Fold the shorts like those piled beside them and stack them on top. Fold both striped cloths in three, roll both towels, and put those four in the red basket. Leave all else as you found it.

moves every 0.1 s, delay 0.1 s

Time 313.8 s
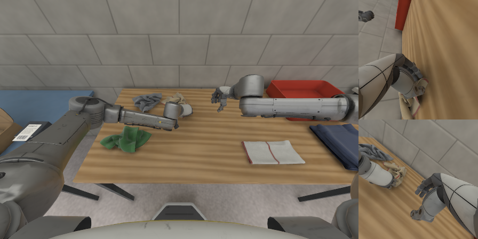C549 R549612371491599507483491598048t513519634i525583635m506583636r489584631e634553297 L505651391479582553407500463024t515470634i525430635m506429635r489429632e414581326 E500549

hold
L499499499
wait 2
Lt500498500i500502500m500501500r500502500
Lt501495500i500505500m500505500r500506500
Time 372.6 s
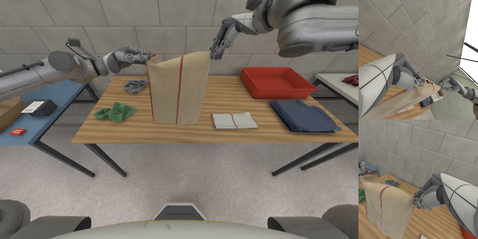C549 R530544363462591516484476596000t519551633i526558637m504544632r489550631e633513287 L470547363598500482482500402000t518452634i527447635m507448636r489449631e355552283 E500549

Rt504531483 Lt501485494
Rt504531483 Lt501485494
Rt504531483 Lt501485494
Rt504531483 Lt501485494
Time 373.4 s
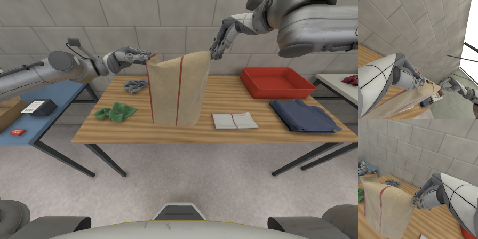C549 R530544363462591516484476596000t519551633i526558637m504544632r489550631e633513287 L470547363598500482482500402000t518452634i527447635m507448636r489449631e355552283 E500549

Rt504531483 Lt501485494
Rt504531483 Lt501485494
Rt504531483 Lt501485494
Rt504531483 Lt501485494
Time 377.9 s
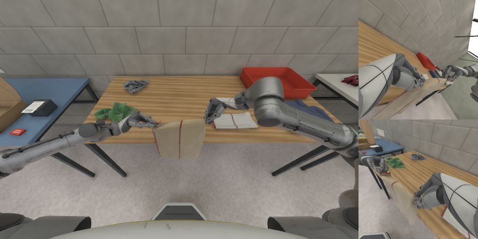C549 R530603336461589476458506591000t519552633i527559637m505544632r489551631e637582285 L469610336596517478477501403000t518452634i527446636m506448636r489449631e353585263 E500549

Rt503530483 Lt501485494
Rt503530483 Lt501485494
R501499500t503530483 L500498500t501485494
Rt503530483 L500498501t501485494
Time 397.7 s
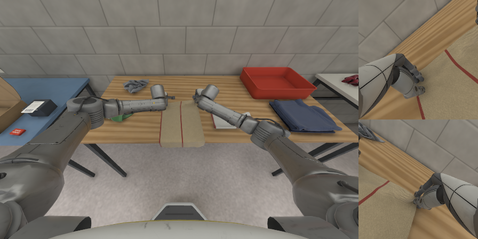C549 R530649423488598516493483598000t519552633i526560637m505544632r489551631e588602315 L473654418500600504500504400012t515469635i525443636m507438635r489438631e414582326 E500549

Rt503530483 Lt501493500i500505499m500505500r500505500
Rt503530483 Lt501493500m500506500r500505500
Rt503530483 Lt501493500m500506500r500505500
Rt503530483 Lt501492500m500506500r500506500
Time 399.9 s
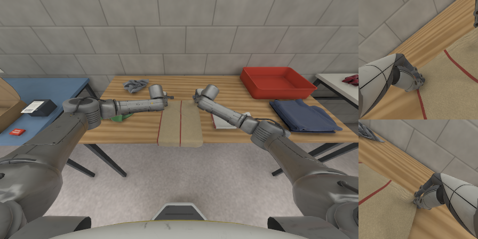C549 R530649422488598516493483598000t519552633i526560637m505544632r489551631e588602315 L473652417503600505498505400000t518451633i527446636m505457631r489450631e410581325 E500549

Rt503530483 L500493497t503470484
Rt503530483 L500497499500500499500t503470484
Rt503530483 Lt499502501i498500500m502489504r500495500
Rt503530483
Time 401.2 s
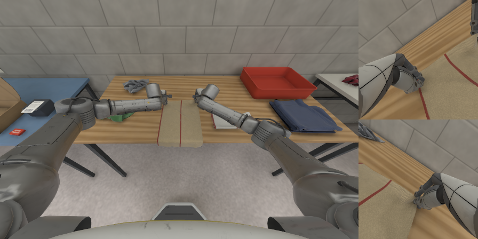C549 R531647422488598516493483598000t519552633i526560637m505544632r489551631e589602315 L472648416507599508496509400000t518453632i526443636m506451632r489445631e406580323 E500549

R500480493t503530484 L497486494503503499500
R500480493498499499500t503530484 L498486494503503499500e491494498
R500482491499499499500t503530483 L498488493504502499500e491496497
R500484488502500500500t503529483 L499490491505501499500
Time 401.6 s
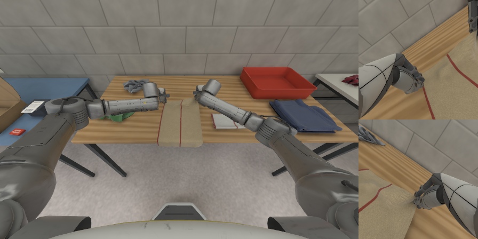C549 R531640419490598514492485599000t519552633i527560637m505544632r489551631e592599316 L472642414509599512492513401000t518455633i526444636m506446635r489445631e401579322 E500549

R500488486505501501500t503529483 L500492489505500499500
R500490485506501501500t503529483 L501491488506500499500t500498499m500501500
R500490485507500500500t503530483 L500491488506500499500
R500490485506500500500t503530483 L499492488506500499500
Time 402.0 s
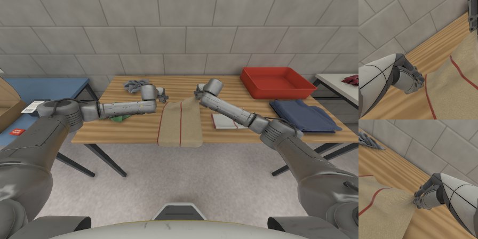C549 R531634415489597520492480598000t519552633i526560637m505543632r489551631e596600313 L472638411510597520492521403000t518455633i526444636m506446635r489445631e396580319 E500549

R500490485506500501500t503530483 L500493487506499499500
R500492484506501501500t503530483 L500495486506499499500
R500494482506501501500t503530483 L500495486507500499500
R500495482506501501500t503530483e508509488 L500496486507500500500
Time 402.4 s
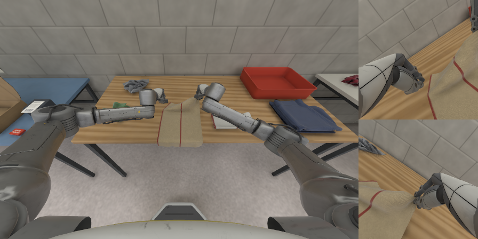C549 R531631409489595528493471595000t519552633i527559637m505543632r489551631e600604308 L472636406511595529493529405000t518455633i526444636m506446635r489445631e392584315 E500549

R500495482506500501500t503530483 L500496485506499499500i499502499
R500495482507500500500t503530483 L501496486506499499500e494507493
R501496482507501500500t503530483 L500497485506500499500
R500499482506501501500t503530483 L500498485506500500500
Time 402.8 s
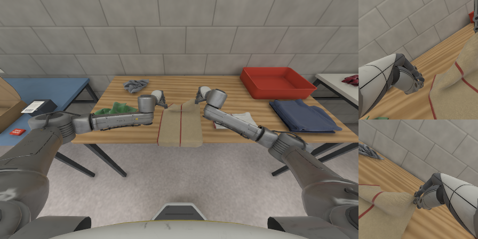C549 R531628402488592537493462592000t519552633i527559637m505543632r489551631e604608302 L471634401512592537494538408000t518455633i525445636m506446635r489445631e389587311 E500549

R500500481506500501500t503530483 L500500485506499499500
R499500481506500501500t503530483 L500501485506499499500
R500501481506501501500t503530483 L500501485506499499500
R500501481506501501500t503530483 L500500485507500500500
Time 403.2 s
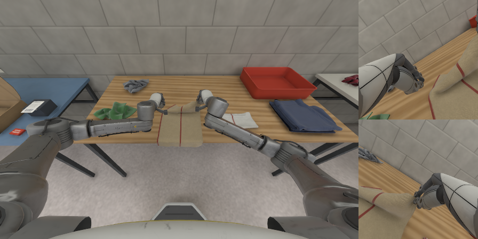C549 R531628395487588545495454589000t519552633i527559637m505543632r489551631e606614295 L471634395512588545495546411000t518455633i525444636m506446635r489445631e386592307 E500549

R500502482507500501500t503530483 L500501485507500500500
R500503483507500500500t503530483e502511483 L500503486506500499500
R500506482506501500500t503530483e502512483 L500505486506499499500
R500507482506501501500t503530483 L500505486506499499500e499511491
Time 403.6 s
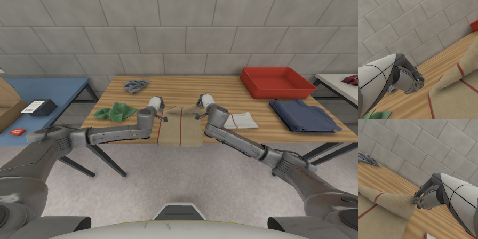C549 R531629389487584553496446584000t519552633i527559637m505543632r489551631e607620288 L471634390513584553496554416000t518455633i525444636m506446635r489445631e385597303 E500549

R500507483506500501500t503530483 L500505486506500499500
R500506483507500501500t503530483 L500504487507500499500
R500507484507501501500t503530483 L500507487506499500500
R500509485506501501500t503530483 L500507488506499500500
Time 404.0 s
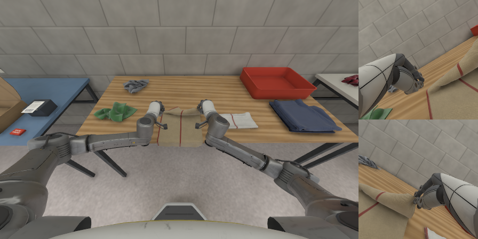C549 R531632382487579560497439579000t519552633i527559637m505543632r489551631e607625279 L471636385513578561497562421000t518455633i525444636m506446635r489445631e384603298 E500549

R500511486506500501500t503530483 L501508489506500499500i500503499
R500512487506500501500t503530483 L501509489507500499500
R500512487507501501500t503530483e497511481 L500509489507499499500
R500511486507501501500t503530483e496510481 L500509489506499499500i499502499
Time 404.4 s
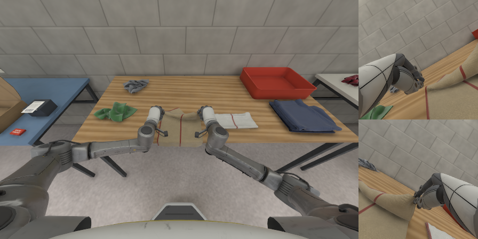C549 R531636377486573567498432573000t519552633i527559637m505543632r489551631e606631270 L472640381513572568498568427000t518455633i526445636m506446635r489445631e384608294 E500549

R500513487507500500500t503530483e495511479 L500510490507500499500
R501516488508501501500t503530483e492513477 L500514490508500499500
R500520488509501501500t503530483e491512477 L500516490509499499500
R500522488510501501500t503530483e492510480 L500517490509499499500
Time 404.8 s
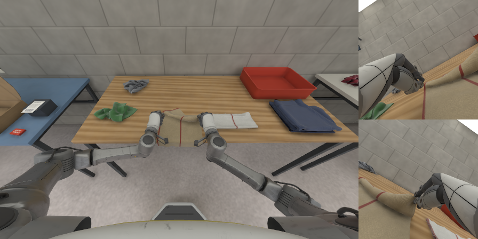C549 R531641372487565574500425566000t519552633i527559637m505543632r489551631e604636261 L471644377514565575500576435000t518455633i525445636m506446635r489445631e385613290 E500549

R500519490508500501500t503530483e495506487 L500514492508499499500
Rt503530483 Lt500497500
R500502498t503530483
R500499500t503530483 L500499500
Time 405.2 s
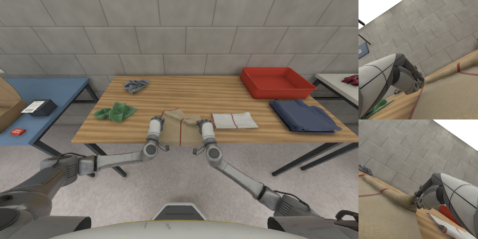C549 R531648369487557581501419558000t519552633i527559637m505543631r489551631e602638255 L471649375513557581502582443000t518455633i525445636m506446635r489445631e388618287 E500549

Rt503530483
Rt503530483
Rt503530483
Rt503527485i493475489m501499499r500501500
Rt500510494i497490496m501509502r500505500
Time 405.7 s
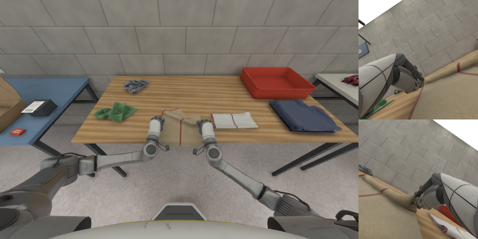C549 R531648369486557581501419558000t519552633i527559637m505543632r489551631e602638255 L471649375513557581502582442000t518454633i525444636m506446635r489445631e388618287 E500549

Rt497489500i499504499m501516503r500515501
Rt497480501i499510499m500520503r500514500
Rt496477502i498513499m500520504r500508499
Rt496479502i498507498m500521502r500506500 Lt500498499
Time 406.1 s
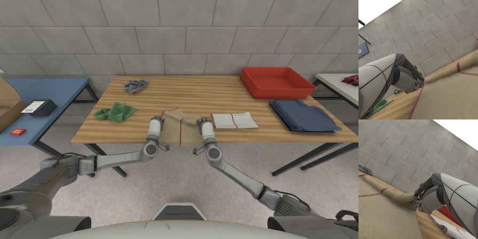C549 R531648369486557581501419558006t517540633i526566636m506560634r489565631e602638255 L471649375513557581502582442000t518454633i525444636m506446635r489445631e388618287 E500549

Rt499494501i499502499m500508501
Rt500501501i500498500m501502501
hold
Ri500499500r500501500
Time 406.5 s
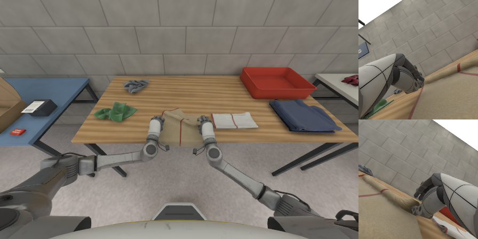C549 R531648369486557581501419558025t515530635i525570636m506571636r489569632e602638255 L471649375513557581502582442000t518454633i525444636m506446635r489445631e388618287 E500549

hold
hold
R500498492503500500500 L500497488503501500500
R500496486505499500500 L500495478505501500500e494500493
R500495482506499500500 L499493472506501500500
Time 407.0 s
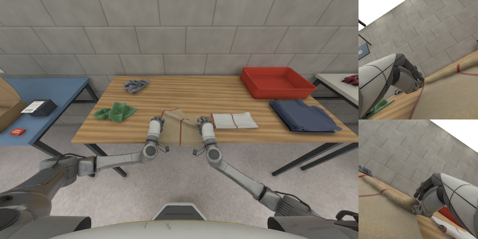C549 R531648367486555582501417556022t515531635i525570635m507570636r489570632e602638254 L471649372514555582501583444000t518455633i525444636m506446635r489445631e387618286 E500549

R499495482506498500500 L499493473506501500500
R499497483506498500500 L500495473506501500500
R500496485505499500500 L500495475505501500500
R500497490503500500500 L500496484503501500500
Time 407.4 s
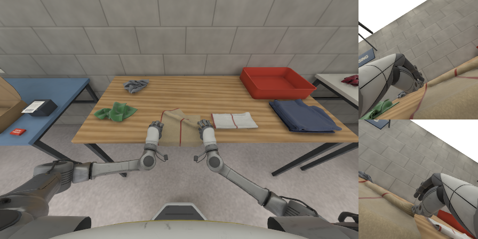C549 R530646361485548586500413549022t515531635i525570635m507570636r489570632e605638251 L471646361515548586500587451000t518455633i525444636m506446635r489445631e385619281 E500549

hold
hold
hold
hold
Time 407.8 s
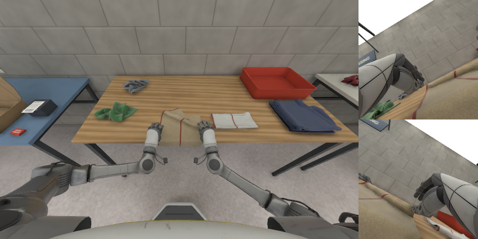C549 R530645359485547587500412548022t515531635i525570635m507570636r489570632e606637249 L471645359515547587500588453000t518455633i525444636m506446635r489445631e384620279 E500549

hold
R500498486504499500500t500498499i500503500m500503499r500503500 L500498485504501500500t499503501i500498501m501496501r500495502e499501498
R499498473508499500500t499494499i500506500m500506499r500506500 L501497472508501500500t496523503i503480504m501480503r500479504e498504492
R499497465510499500500t499491500i500509500m500509500r500509500 L501497466510501500500t493541502i503458503m501458503r500457502e499506488
R498496465511499500500t498489500i500510500m500510500r500510500 L501497466511501500500t493546499i501459500m500459500r500457499e500507488
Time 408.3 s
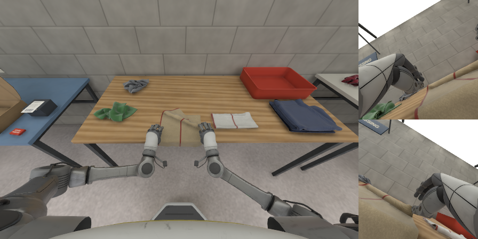C549 R530645354484543589499410543027t515529634i525572635m507573635r489573632e608637246 L471645354516542589500590457005t517460635i526439637m507440637r489438633e383620278 E500549

R499497467511498500500t498489500i500511500m500511500r500511500 L501498467511501500500i498474498e500507488
R499499468510498500500t498489500i500511500m500511500r500511500 L501499468510501500500i497485496m500484496r500487497e501507489
R499506472510498500500t498489500i500511500m500511500r500511500 L501506472510501500500m500491498r500495498
R499514475510498499500t498489500i500511500m500511500r500511500 L501514475510502501500i499495498r500497499
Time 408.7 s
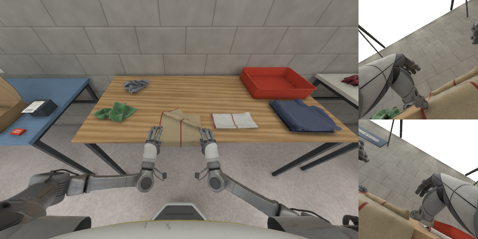C549 R530643341482529594499404530054t513516634i525586635m507586635r488586632e611635241 L472643341517529594499596471091t510504634i526397637m507398636r489395632e383623273 E500549

R499519478510498499500t498489499i500511500m500511500r500511500 L501519478510503501500t500499500
R499521480510498500500t498489499i500511500m500511500r500511500 L501521480510502500500t500499500
R499526486508498500500t498489499i500511500m499511500r500511500 L501526487508501500500
R499532494506499500500t499493500 L501531495505501499500
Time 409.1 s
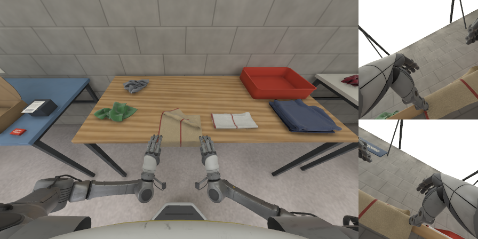C549 R529650332480516597498401516082t511502634i525600636m507600635r488601632e610636240 L472650332520515597498599485097t510505634i525392635m507393635r488392631e386627269 E500549

R499535499505500501500 L500535499504500499500
R500533500504500501500m500501500 L500533500504500499500
R500521499502500500500 L500520499
L500507499
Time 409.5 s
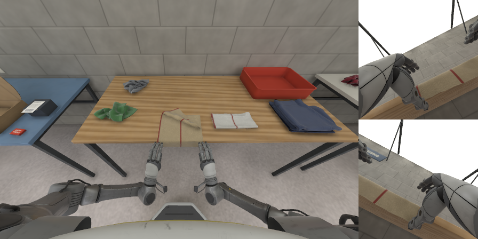C549 R529663330479507597498400507096t510495634i525608635m506607635r488608632e603639244 L472663330521507598499600493097t510505634i525392635m507393635r488392631e395634267 E500549

hold
hold
hold
hold
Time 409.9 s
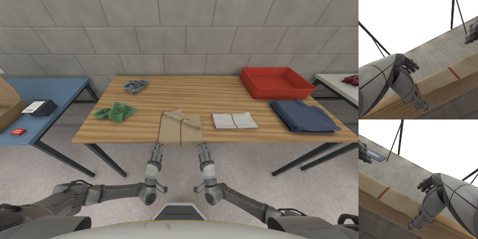C549 R529665330479507598498400507096t510495634i525608635m506607635r488608632e602640244 L472665330521507598499600493097t510505634i525392635m507393635r488392631e396634267 E500549

L500500500
hold
hold
hold
R500499509 L500499507
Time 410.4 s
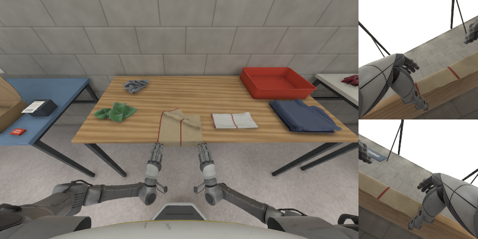C549 R529665330479507598498400507096t510495634i525608635m506607635r488608632e602640244 L472665331521507598499600493097t510505634i525392635m507393635r488392631e396634267 E500549

R500499518 L500498515
R500499523 L500498519
R500499522 L500498519
R500498521 L501498518e505497513
